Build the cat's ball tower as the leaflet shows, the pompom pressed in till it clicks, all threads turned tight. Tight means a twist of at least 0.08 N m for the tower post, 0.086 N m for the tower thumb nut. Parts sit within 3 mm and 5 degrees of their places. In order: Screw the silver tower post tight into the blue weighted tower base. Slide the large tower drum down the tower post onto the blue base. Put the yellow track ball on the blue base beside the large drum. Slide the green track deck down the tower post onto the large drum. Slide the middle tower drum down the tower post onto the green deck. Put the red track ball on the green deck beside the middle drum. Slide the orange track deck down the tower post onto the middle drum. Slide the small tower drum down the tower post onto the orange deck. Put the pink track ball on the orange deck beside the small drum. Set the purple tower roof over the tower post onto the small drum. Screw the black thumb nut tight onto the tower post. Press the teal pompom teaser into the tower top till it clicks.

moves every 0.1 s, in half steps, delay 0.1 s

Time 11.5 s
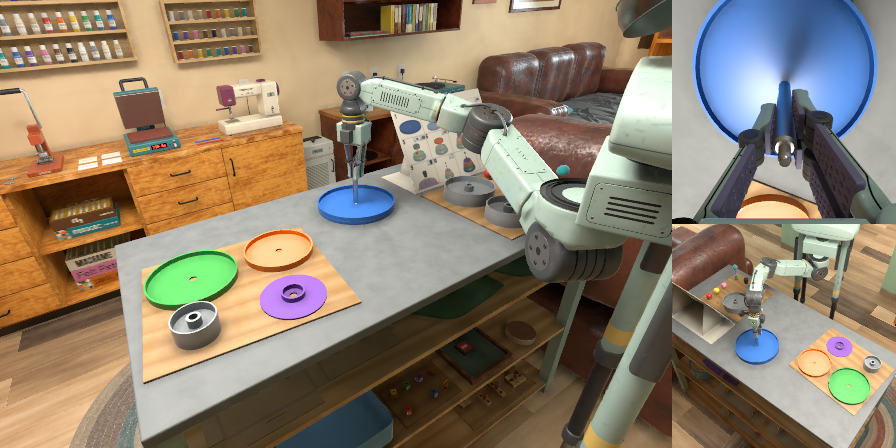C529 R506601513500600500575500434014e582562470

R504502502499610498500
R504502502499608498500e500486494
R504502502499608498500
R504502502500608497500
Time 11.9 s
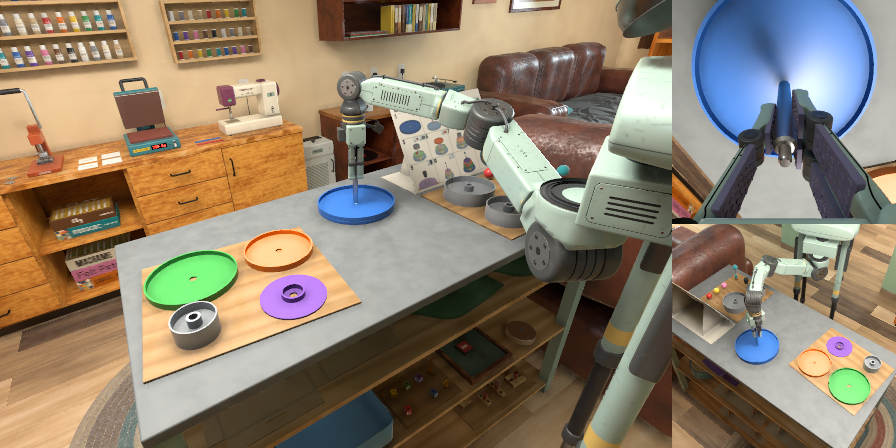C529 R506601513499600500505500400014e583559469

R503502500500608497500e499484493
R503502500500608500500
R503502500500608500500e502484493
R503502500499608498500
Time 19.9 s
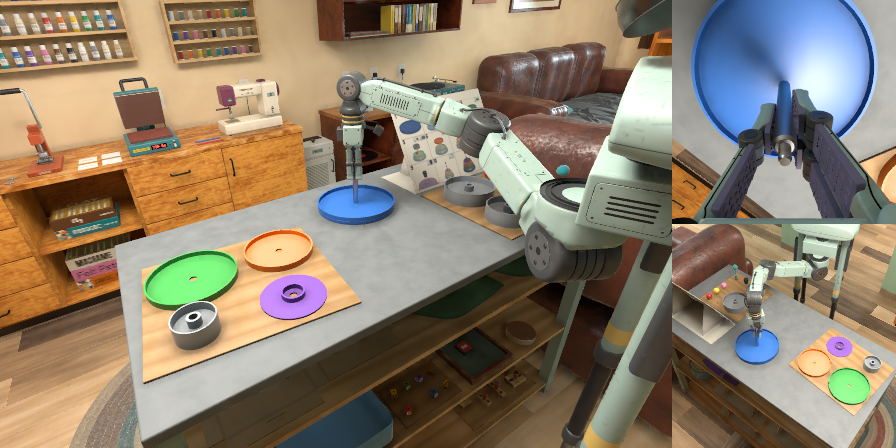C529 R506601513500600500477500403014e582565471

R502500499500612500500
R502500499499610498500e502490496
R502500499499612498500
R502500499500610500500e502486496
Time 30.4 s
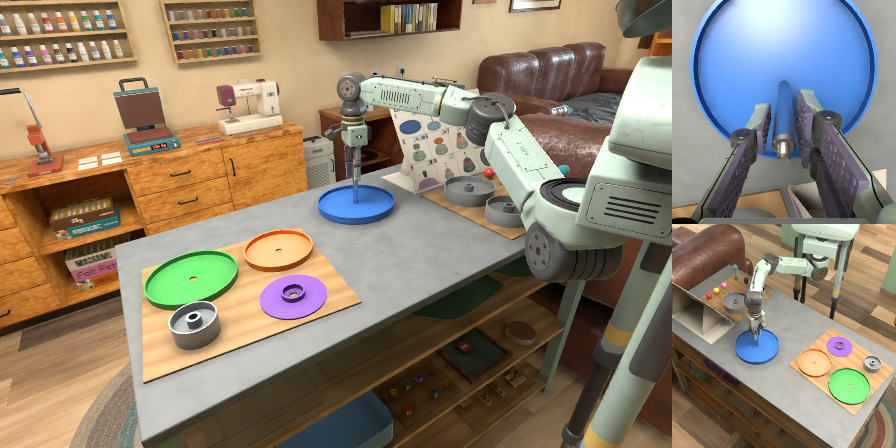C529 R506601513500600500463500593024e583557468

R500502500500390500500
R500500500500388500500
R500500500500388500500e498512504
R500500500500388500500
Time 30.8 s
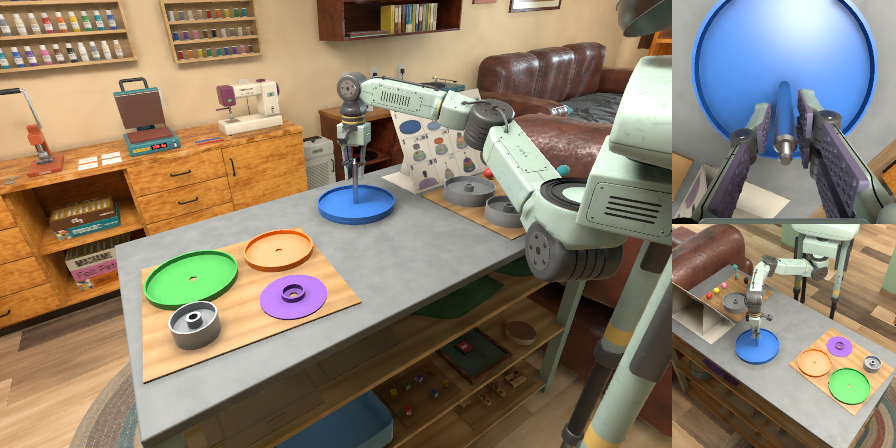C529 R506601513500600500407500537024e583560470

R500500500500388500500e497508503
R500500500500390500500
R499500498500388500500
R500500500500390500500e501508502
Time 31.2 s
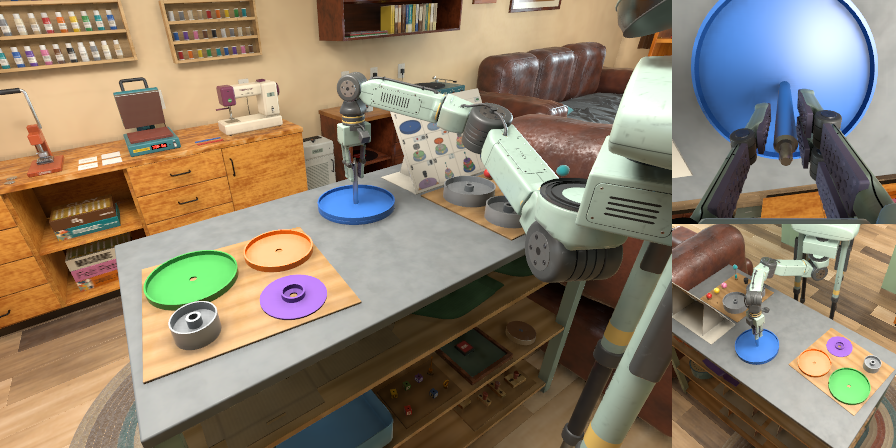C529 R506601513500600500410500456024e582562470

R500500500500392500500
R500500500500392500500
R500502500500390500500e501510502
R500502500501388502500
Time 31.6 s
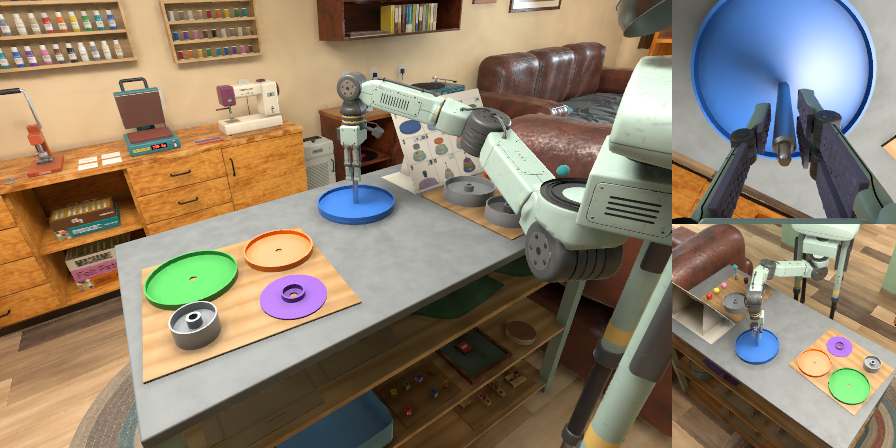C529 R506601513500600499470499405024e582565471

R500500500501388502500e501502502
R500500500500390500500
R500500500502392499500
R499500498500388500500e498506501
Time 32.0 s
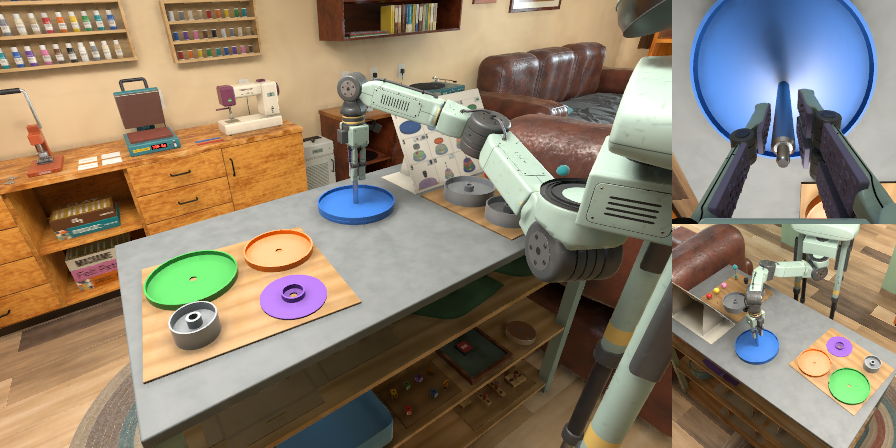C529 R506601513500600500550500413024e582566472

R500500500500390500500
R500498500500388500500
R500500500500390500500e498504501
R500502500500390500500
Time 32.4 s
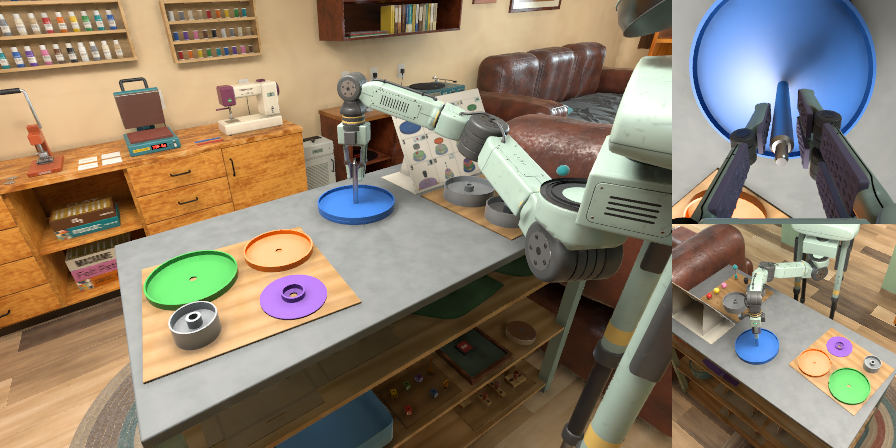C529 R506601513500600500598500478024e582568472

R500500500500390500500
R500500500500388500500e500504500
R498500501500398500500
R500500500500436500500
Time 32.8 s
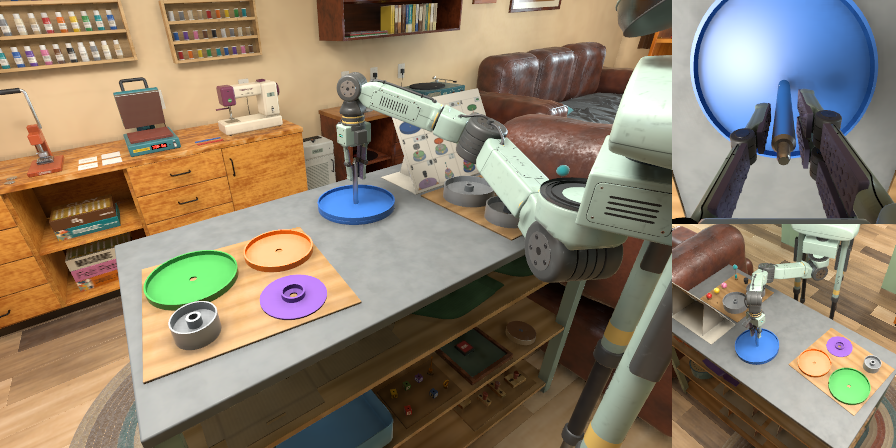C529 R506602513500600500582500557024e581569472

R499500498500474500500
hold
R501500502500500500476
hold
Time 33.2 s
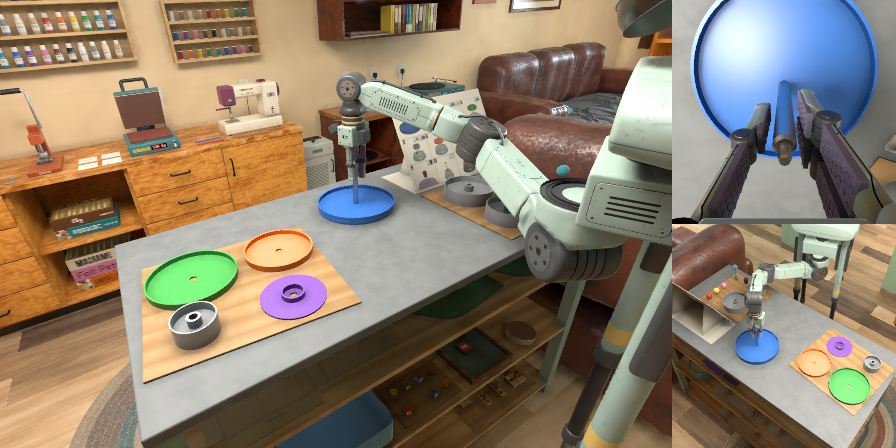C529 R506601513500600500563500578024e581570472

R500500500
hold
hold
hold
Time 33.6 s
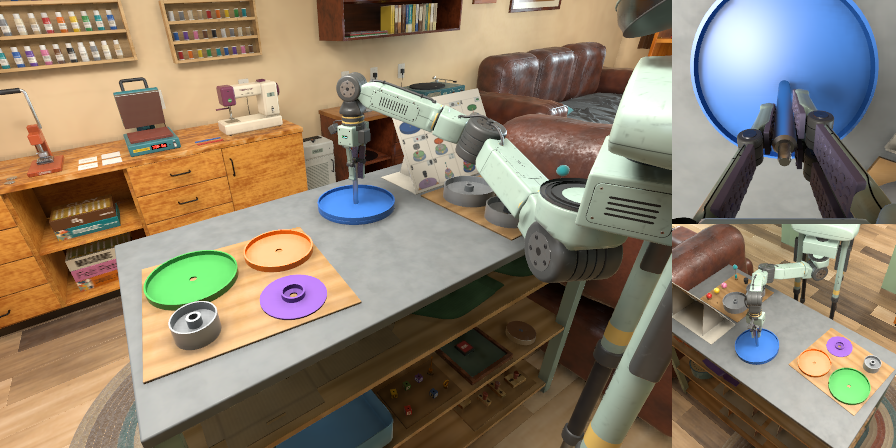C529 R506602513500600500563500578015e581570472

hold
hold
R500498500500508500500
R500500500500546500500e502494499
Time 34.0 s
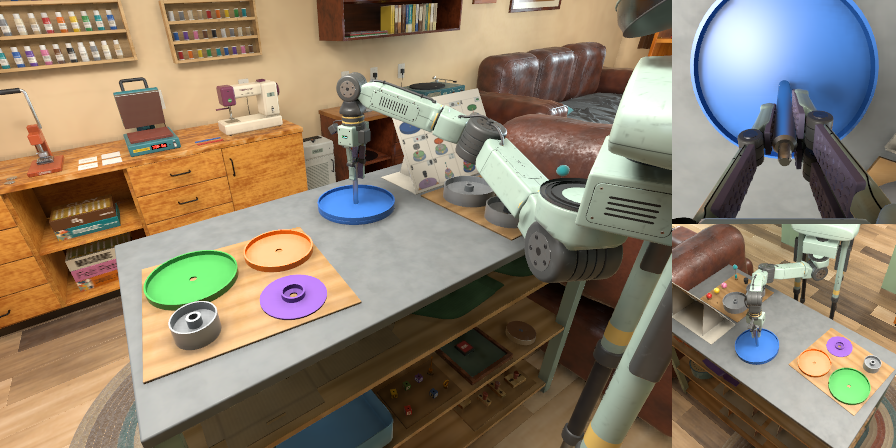C529 R506602513500600500563500578014e581570472

R500500500500586500500
R501500502500606500500e502492499
R501498502500610500500
R503498500500608500500
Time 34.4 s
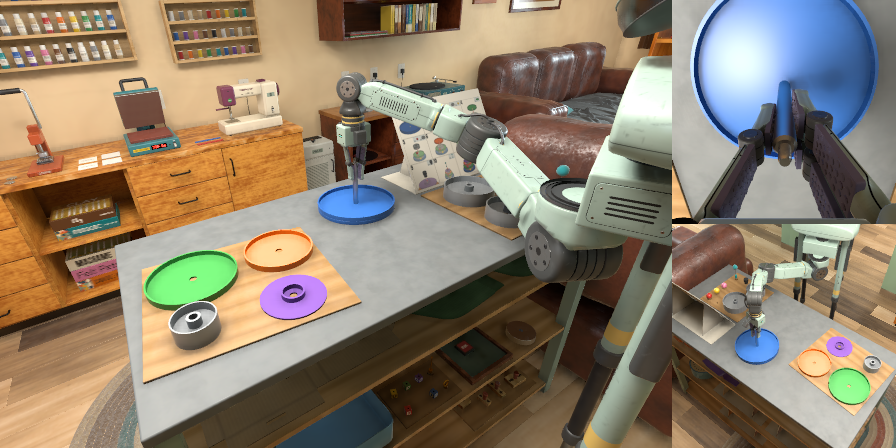C529 R506602513500600500594500535014e581569472

R502498499500610500500e504494499
R502498499500608500500
R502498499500610500500e503488497
R502498499499608498500
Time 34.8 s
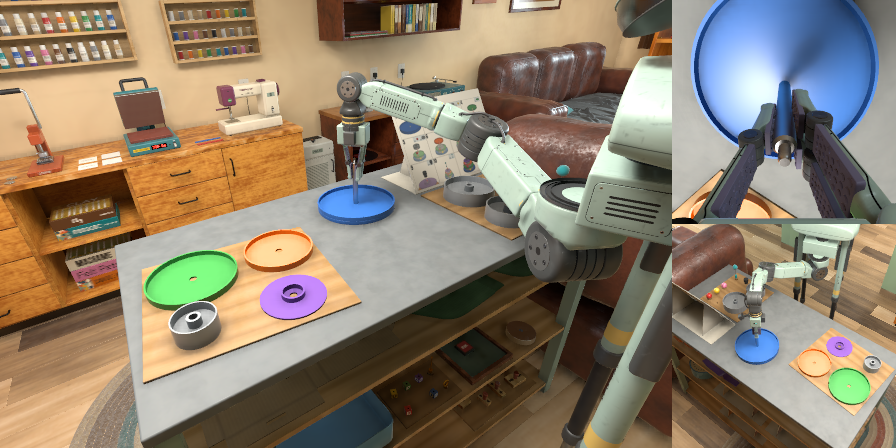C529 R506602513500600500590500456014e582568472

R502498499499610498500e497490497
R502498499499610498500
R502498499500610500500e503490497
R502500499500612500500
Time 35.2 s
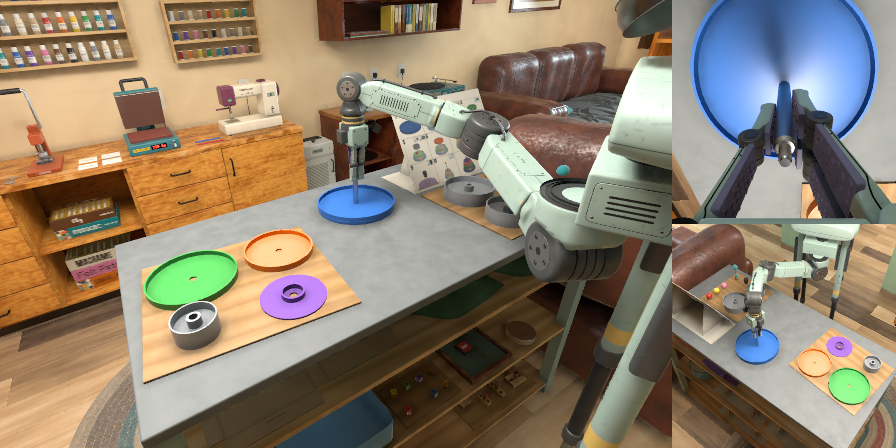C529 R506602513500600500531500405014e582566472

R502500499500602500500e503490497
R502500499499568498500
hold
hold
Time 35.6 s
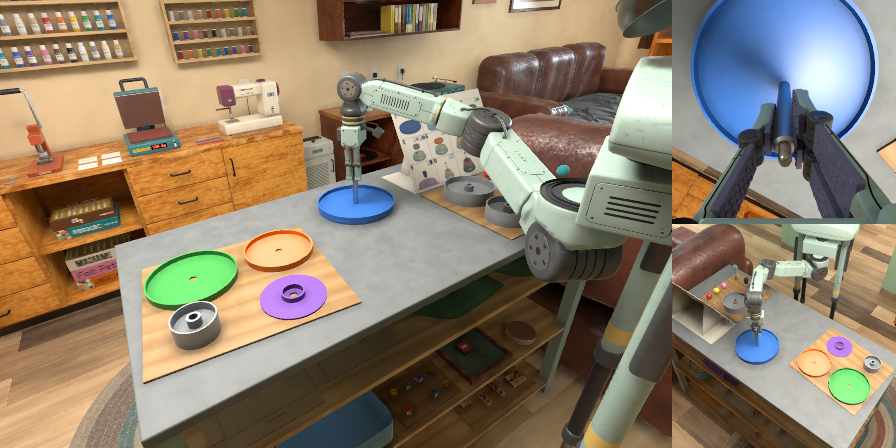C529 R506602513500600500464500407014e582564471

R502498499500500500500
R502498499500500500516
hold
hold
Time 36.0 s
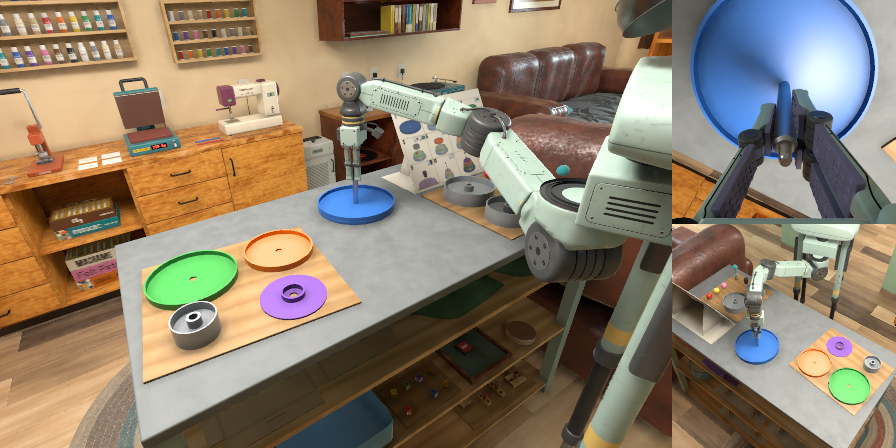C529 R506602513500600500462500408015e582564471

hold
hold
hold
R499502498500492500500
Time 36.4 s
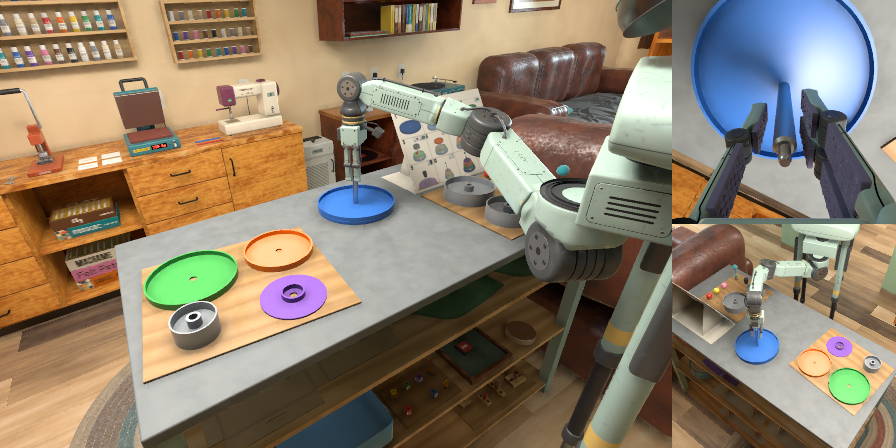C529 R506601513500600500462500407030e582564471

R499502498500454500500
R500498500500420500500e498504501
R498486501500438500500
R500470500
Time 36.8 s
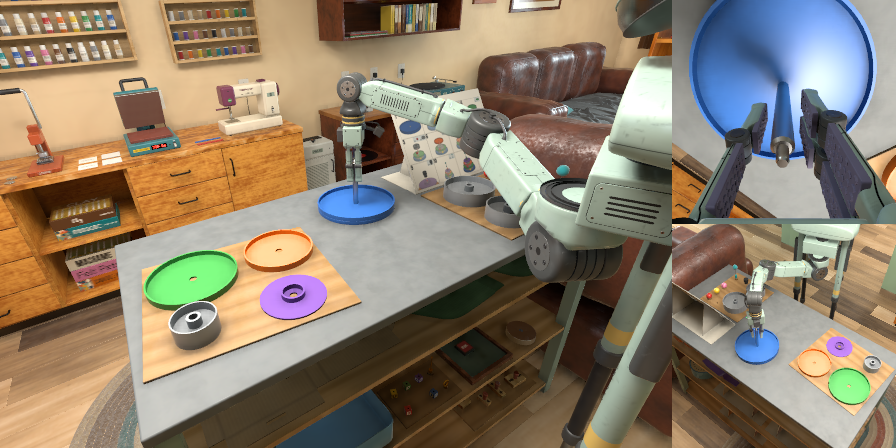C529 R506602513500600500492500400030e582565471

R500444500
R500424500500500500500
R503424500
R508440501502496499500e483466483
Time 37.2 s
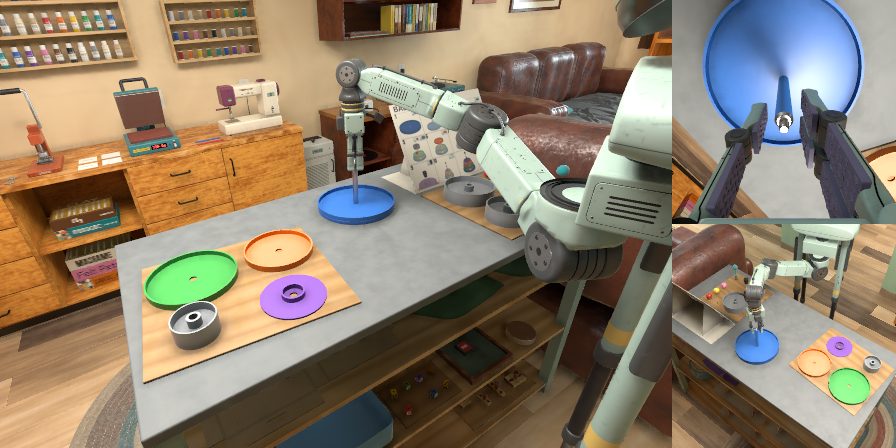C529 R506590513500600500503500400030e578560469

R528460502500488494500e505474488
R551478501501480492514e530484498
R569496503501472489500e554492504
R582506503504466486500
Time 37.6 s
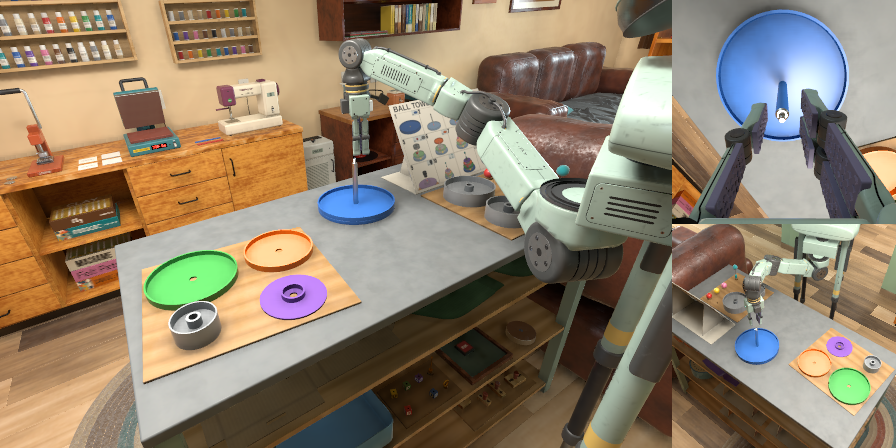C529 R512581513503600500512500401031e579555467

R585514503504464486500
R585518503504464486500
R583520504504466486500
R585522503505466488500e581502493
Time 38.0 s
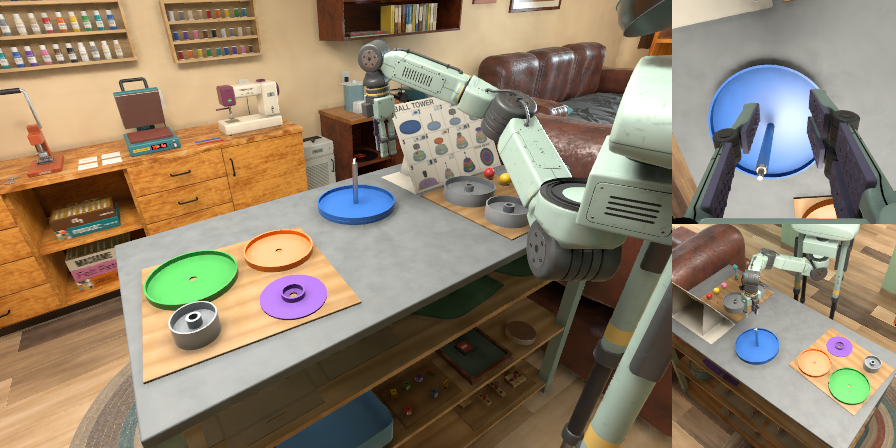C529 R530583513512599506537501407044e595555468

R585522503505464488500
R585524503507464486500
R582526503508466488500
R582526503508466491500e584510477
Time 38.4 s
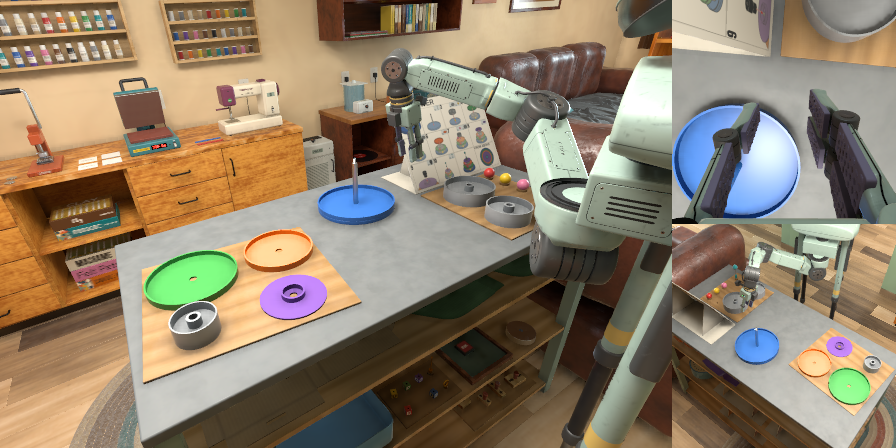C529 R548588514519597515560500420044e613557466

R582526503508466491500e586510470
R585526503509464489500e587516466
R583528504511464491500e589522462
R583528504512464492500e591526455
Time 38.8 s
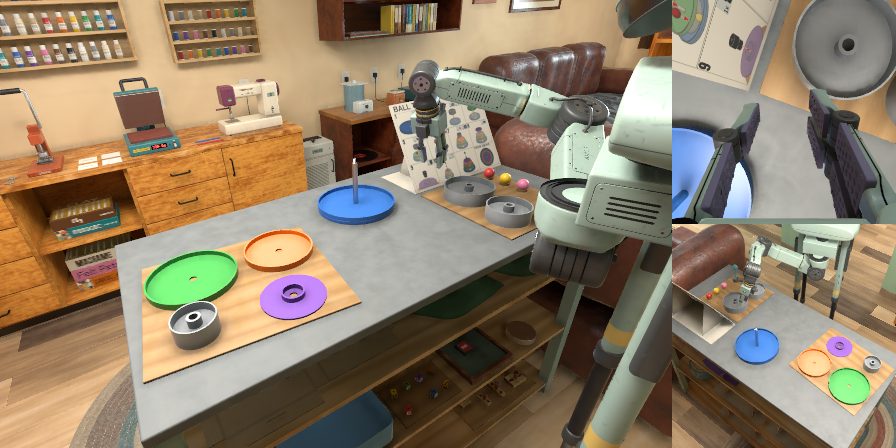C529 R566594515521594527579500439044e632559460

R583530504510466494500e590534451
R583532504510466494500e587538445
R578530504512468495500e579538441
R565528501510472496500
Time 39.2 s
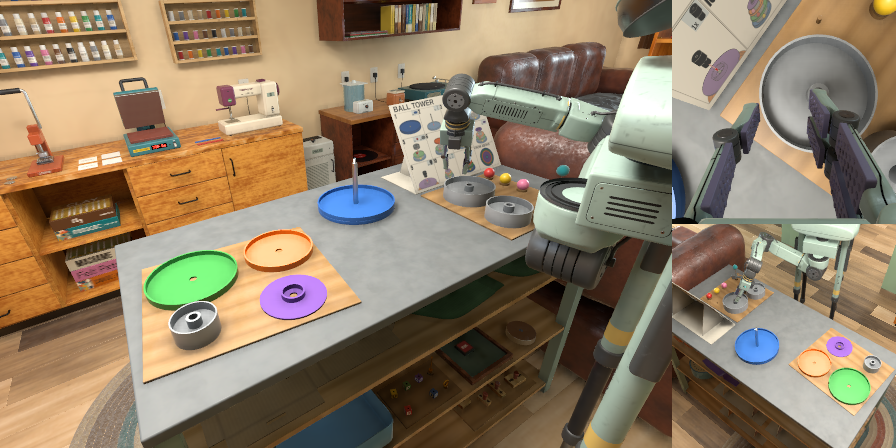C529 R584601515517590540592500462044e651566449

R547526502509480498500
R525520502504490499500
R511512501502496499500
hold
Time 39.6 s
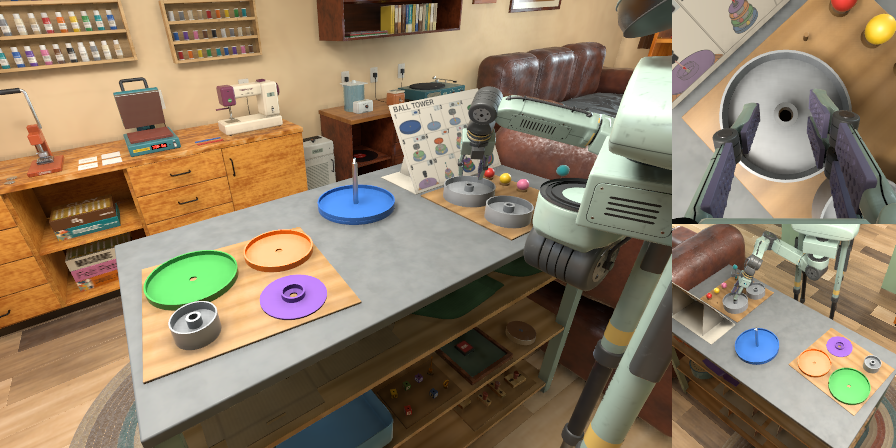C529 R594606516511587548597500476044e662573440

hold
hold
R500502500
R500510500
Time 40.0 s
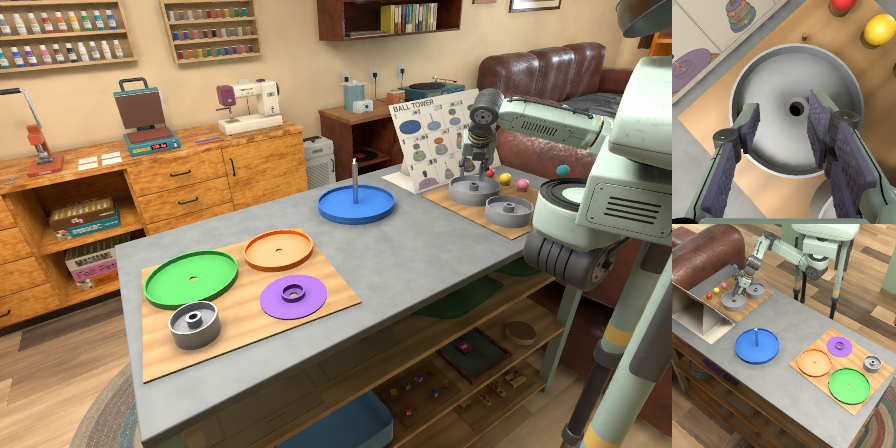C529 R595607516512587548597500477044e662574440

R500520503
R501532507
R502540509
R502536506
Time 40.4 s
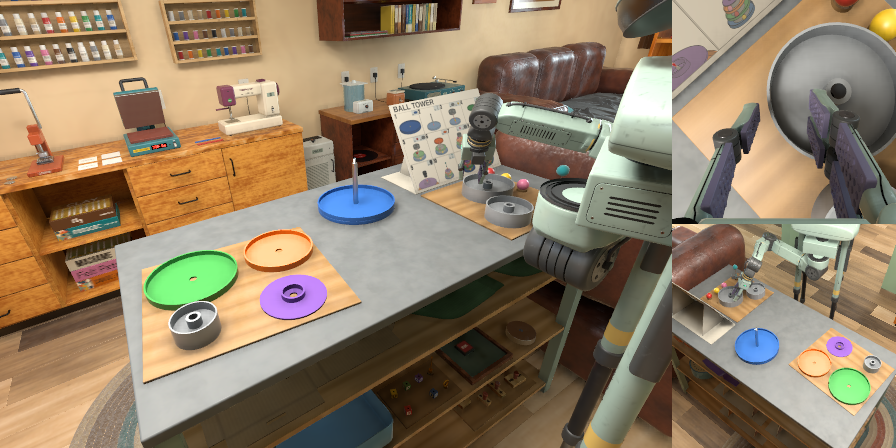C529 R595611516512587548597500477044e662576440

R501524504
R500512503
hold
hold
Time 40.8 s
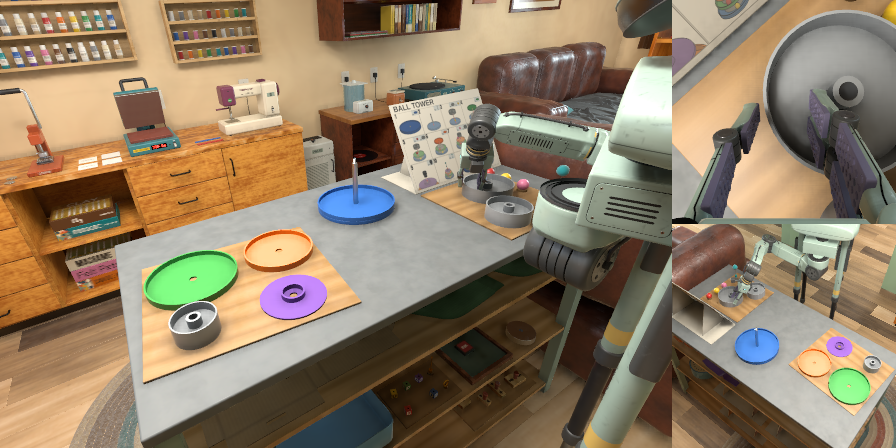C529 R595616517512587548597500477044e663579440

hold
R500490500e500488497
R500480500
R504468499
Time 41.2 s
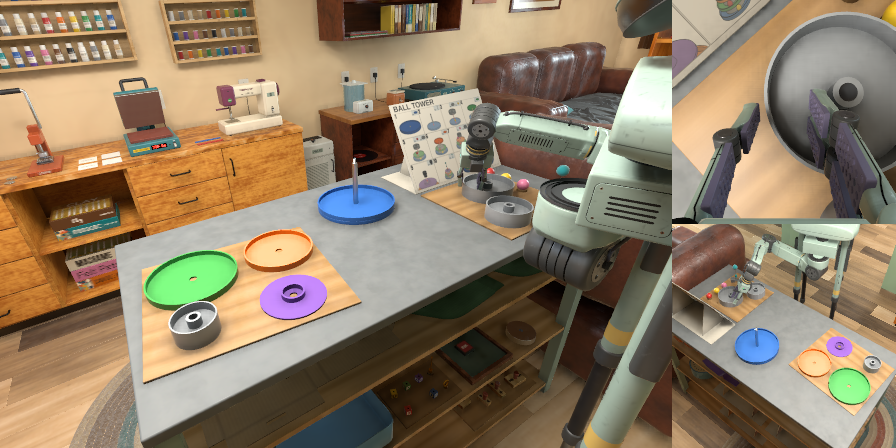C529 R595615518512587548597500477044e663578440

R511460501
R534460505
R552466505
R561480505
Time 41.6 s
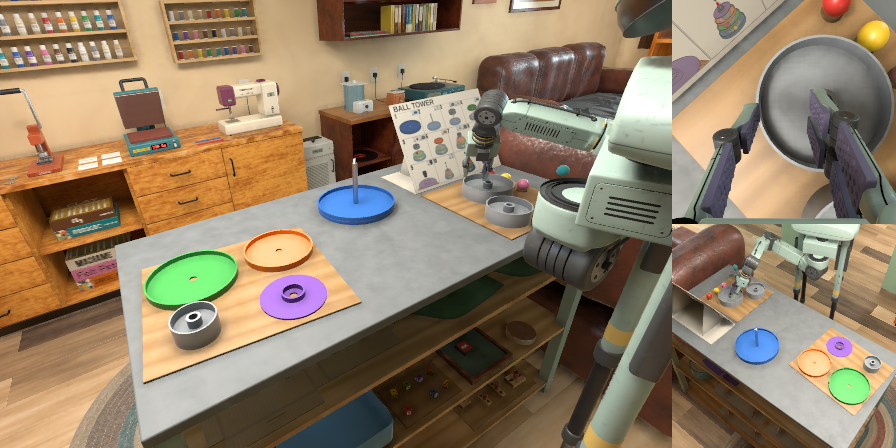C529 R600607518512587548597500477044e664575438

R555492505e523502466
R537504502
R517510501
R506510500
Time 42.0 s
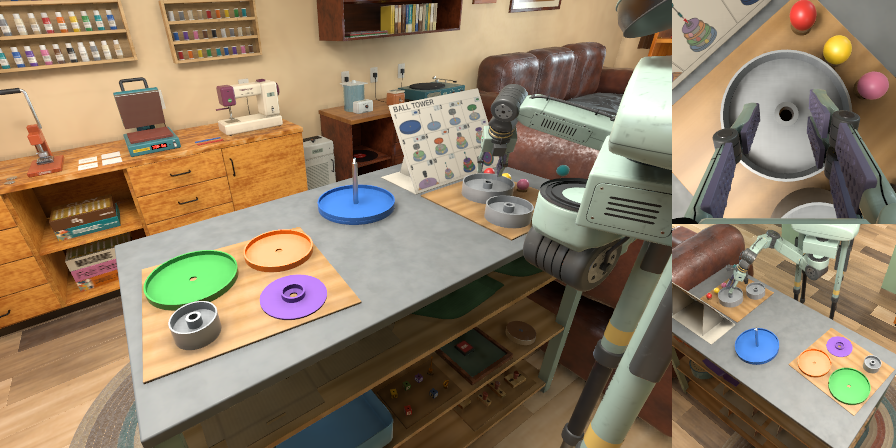C529 R610606519511587548597500477044e668576432

hold
hold
hold
R501510502
R501520504
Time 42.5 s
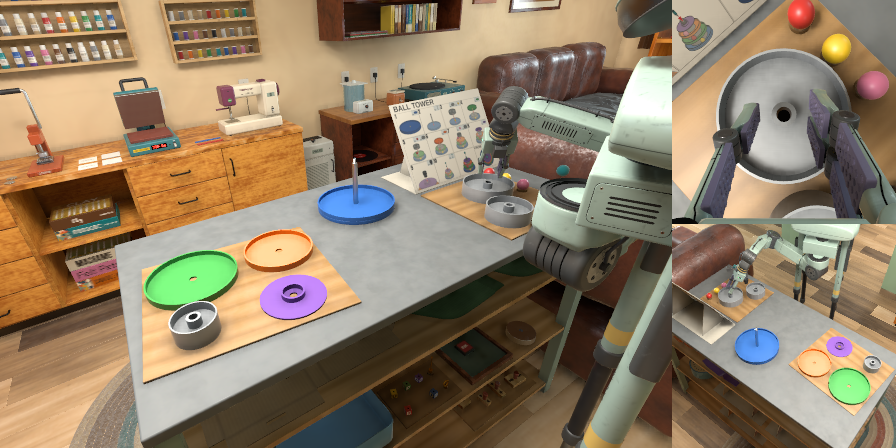C529 R610607519512587548597500477044e668577432

R502532506
R502540509
R501536507
R501524504
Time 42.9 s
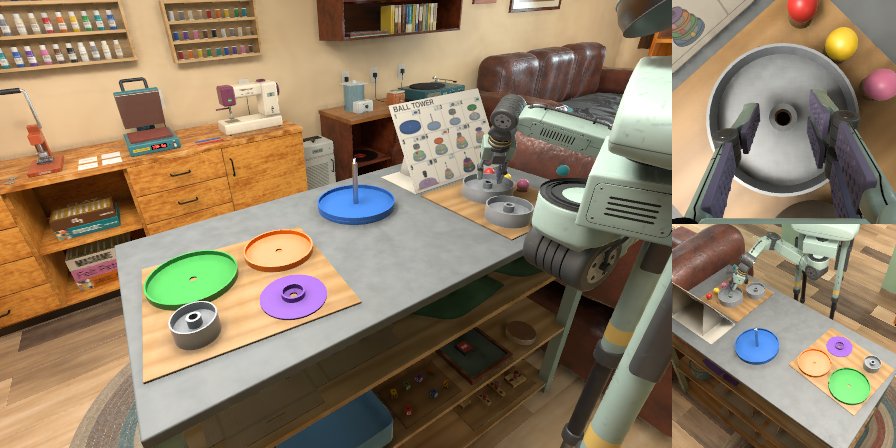C529 R611613520512587548597500477044e669580432

R501512502
hold
hold
hold
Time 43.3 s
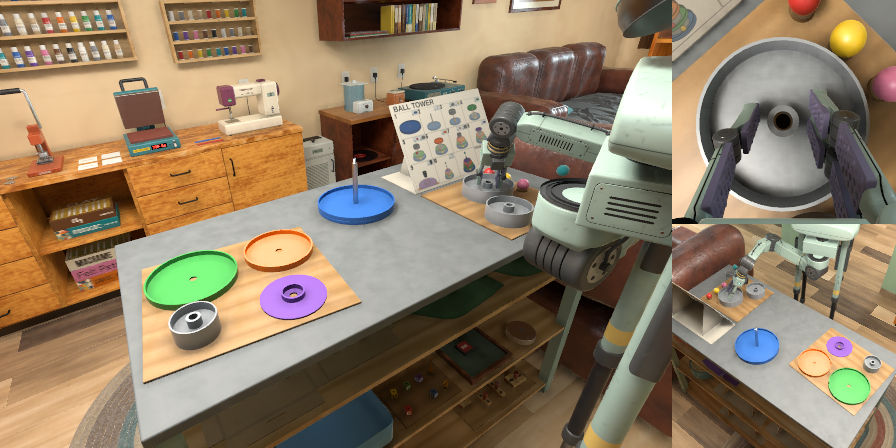C529 R611616521512587548597500477044e669582432

R500500500500500500460
R500500500500500500460
R500500500500500500460
R500500500500500500460
hold
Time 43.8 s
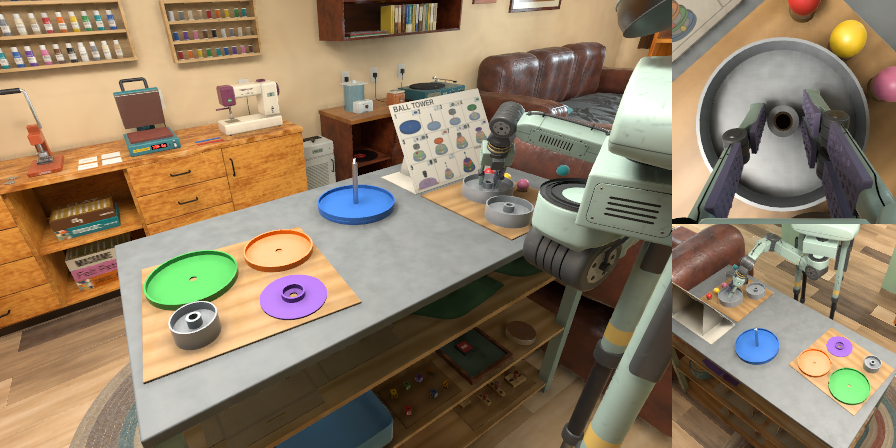C529 R611616521512587548597500477029e669582432

hold
hold
hold
hold
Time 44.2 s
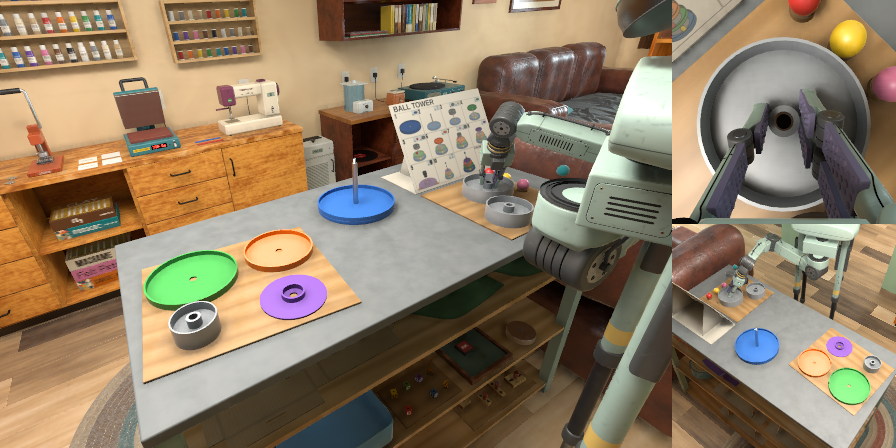C529 R611616521512587548597500477027e669582432

hold
R500494500
R500486500
R492476499500498500500
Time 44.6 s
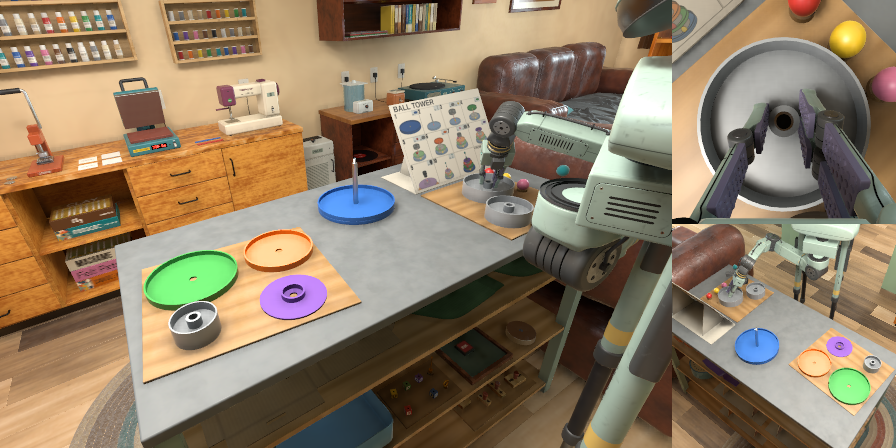C529 R611615521512587548597500477027e669582432

R477470499500496500500
R456462496500494500500e483474520
R435456496502490499500e473462529
R420452493500488500500
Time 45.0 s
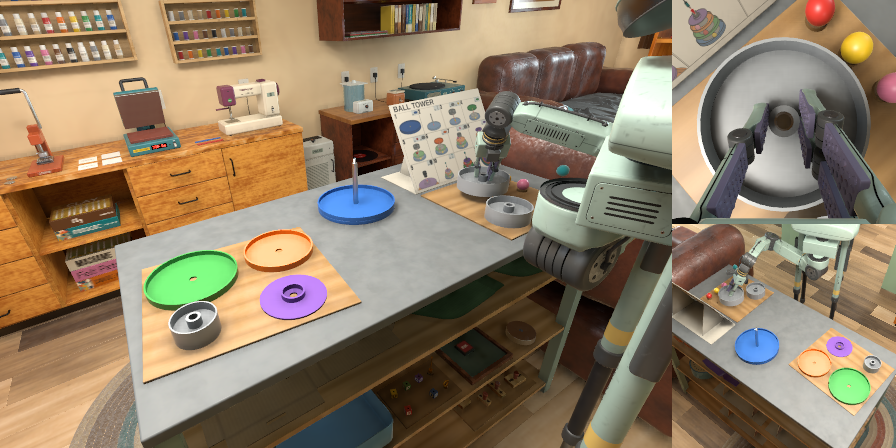C529 R604608520510587548598500480027e667578435

R411450493500486500500
R408450493500484500500
R404450494501484502500
R404452494501486502500e445460540
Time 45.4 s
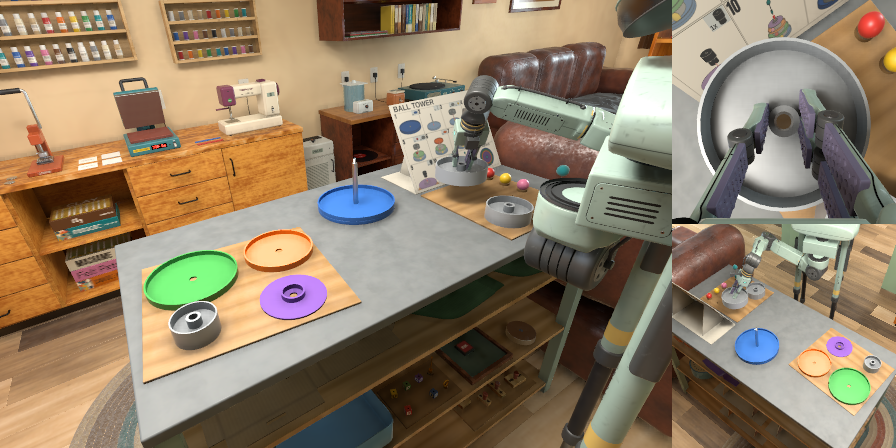C529 R585598519505587549600499491027e658571444

R403452492500486500500
R407454491500484500500
R407454494501484502500
R407454494501486502500
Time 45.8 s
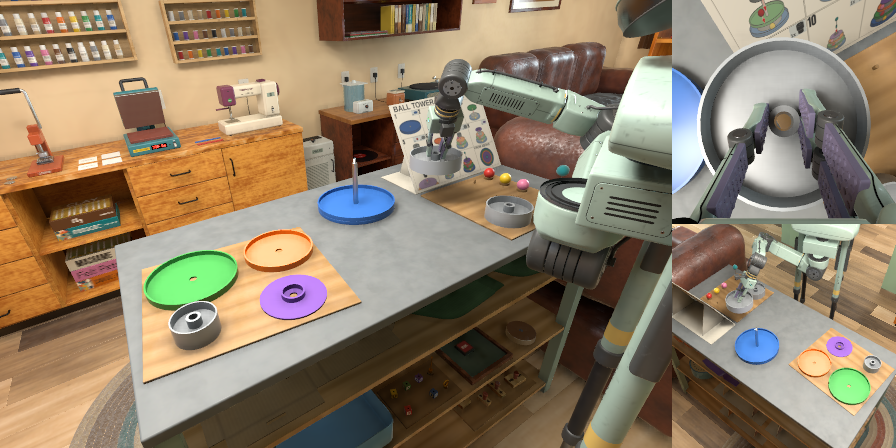C529 R564588517499587549600500502027e645563453

R406454492500486500500e432466528
R403454492500484500500e428464524
R403458492501484502500e426472522
R400460492501484502500e423476522
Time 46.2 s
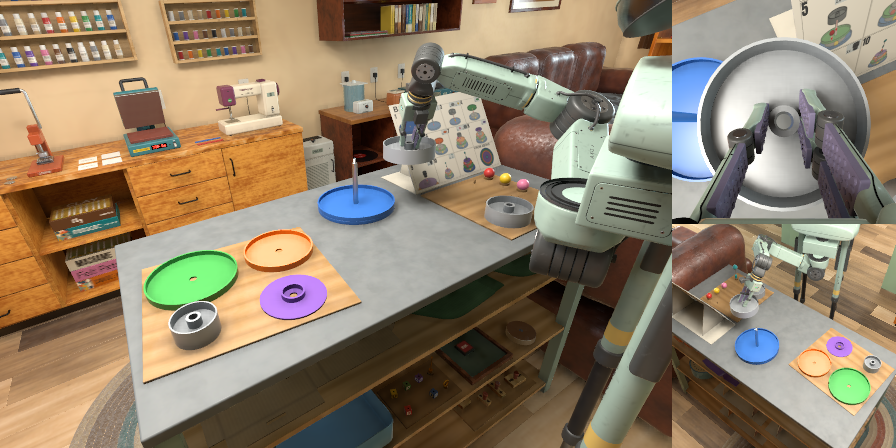C529 R543578516494587549599500513027e630556459

R403462492501484502500e422478518
R403466492501484502500e419486517
R399474490501484502500e410506525
R404488491501486502500e416514523
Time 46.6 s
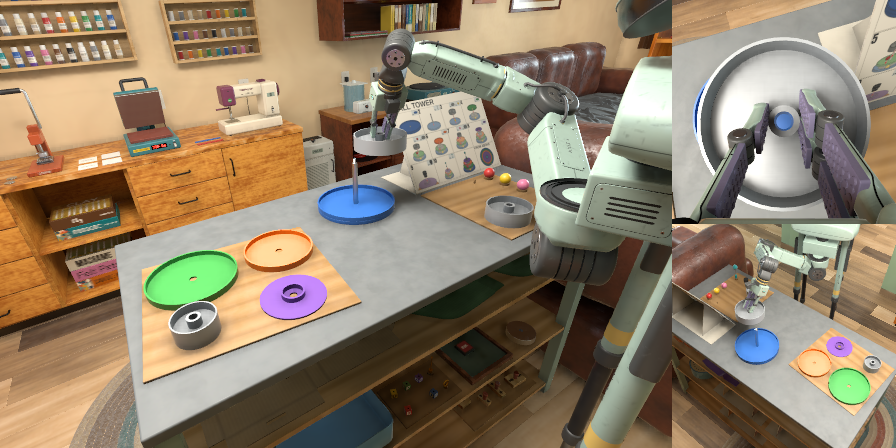C529 R522570514488587547597500525027e613552464

R421508495503488500500
R444520496503490500500
R469526498
R490522498498498501500
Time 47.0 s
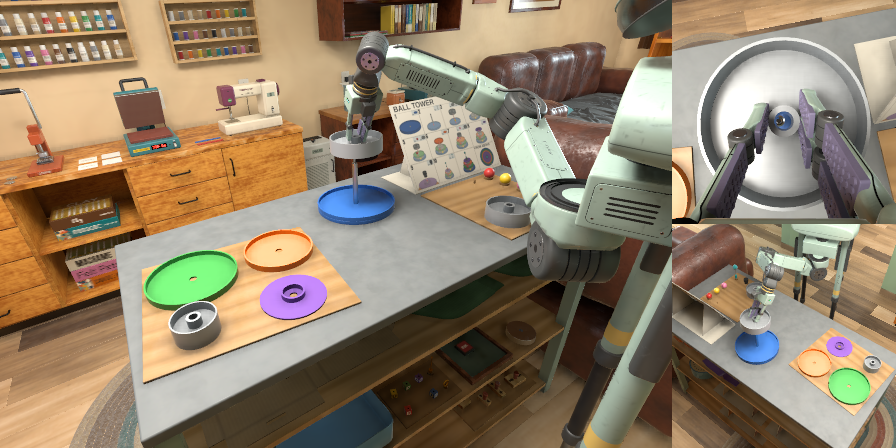C529 R507572513484587547595500532027e598554467

R499510498
R500502500500500500500
hold
hold
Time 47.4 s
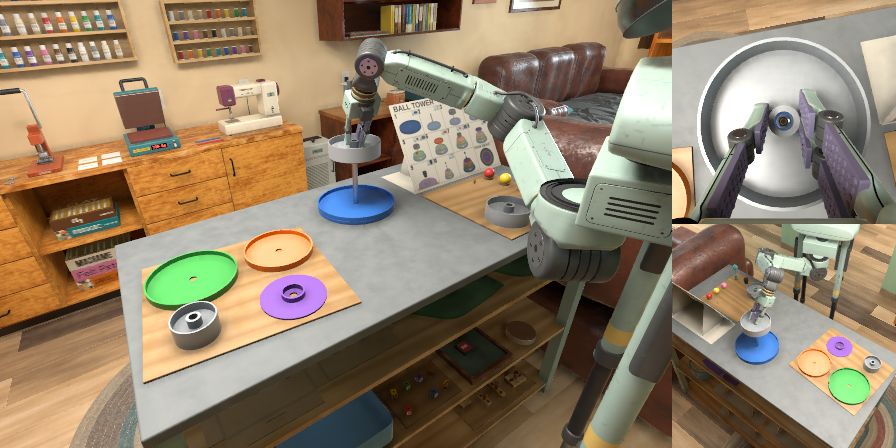C529 R506575513484587547594500533027e598556468

R501508502
R501518502498500501500
R500528500
R499532498
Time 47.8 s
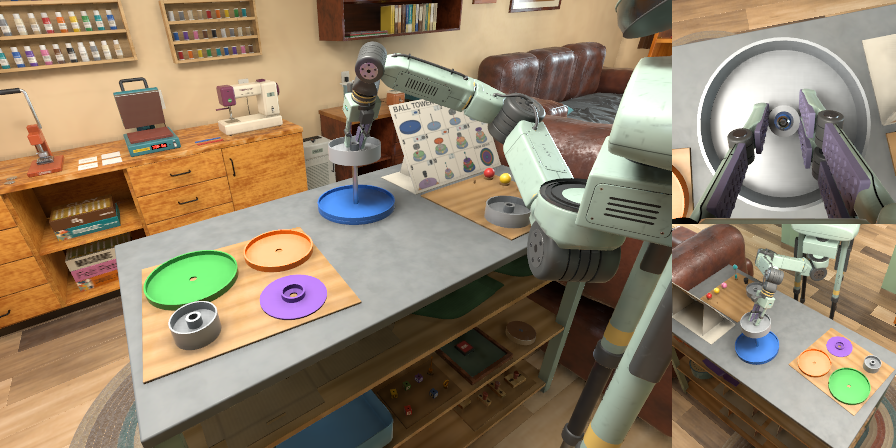C529 R506577513483587546595501533027e598557469

R500538500e508514506
R501548502e511516506
R503566500e514528509
R500578500e515536511
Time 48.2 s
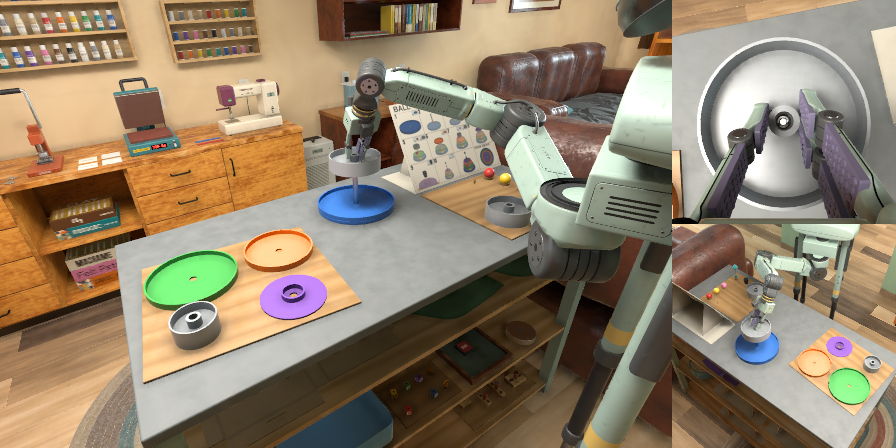C529 R506587513483587546595501533027e600561470

R500586500e511540512
R500584500e512540511
R502578499e511538509
R502566499e508532506
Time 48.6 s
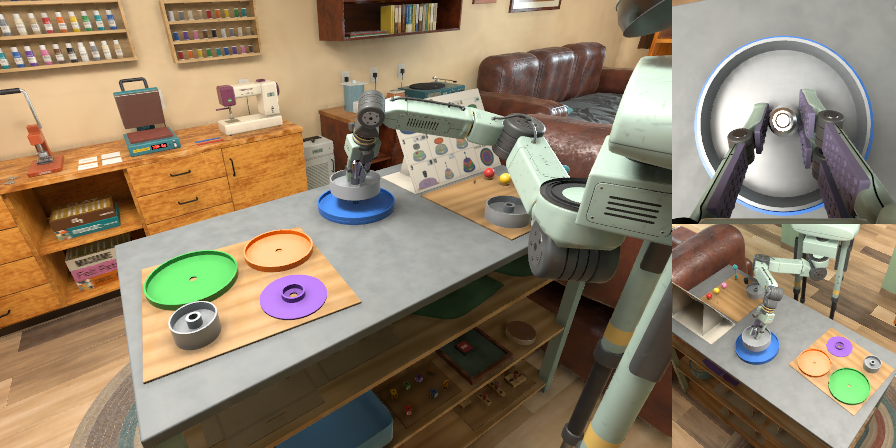C529 R506605513484587546595501533027e603569472

R500548500
R500528500
R502512499
hold
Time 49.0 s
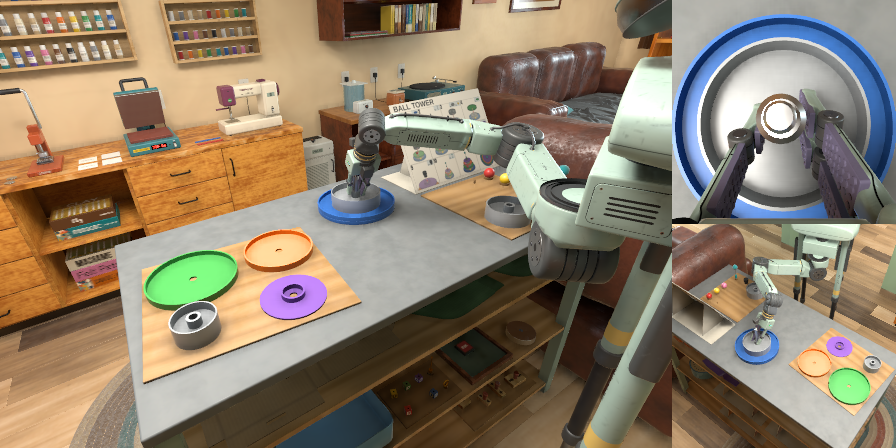C529 R506614513483587546594501533027e605575473

hold
R500500500500500500513
hold
hold
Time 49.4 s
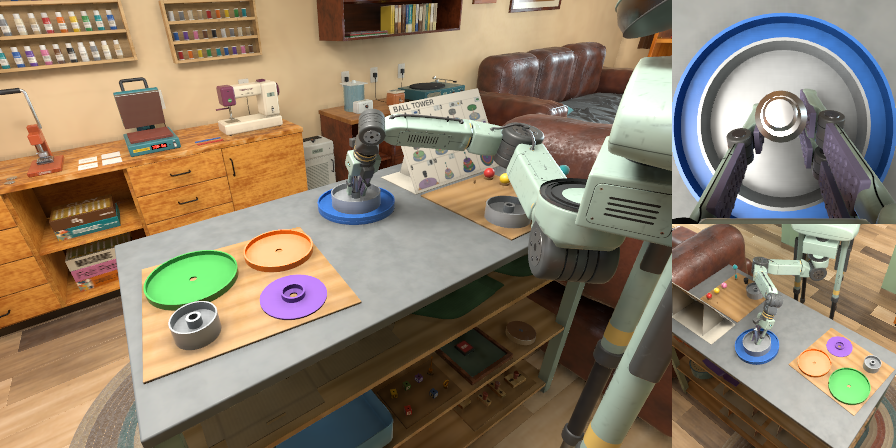C529 R506614513484587546594500533030e605575473

hold
hold
R502492493
R507480483
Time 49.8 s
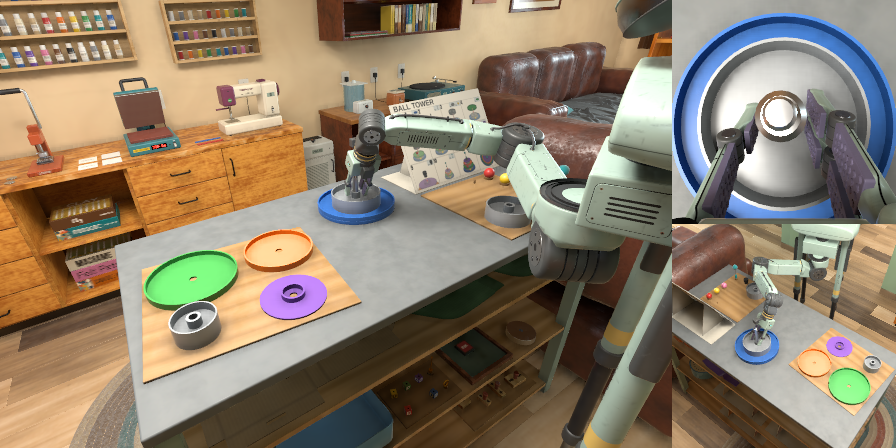C529 R506614513484587546594500533040e605575473

R512462468
R520448456
R537440454500502500500e531466486
R558442460499504498510e545466482
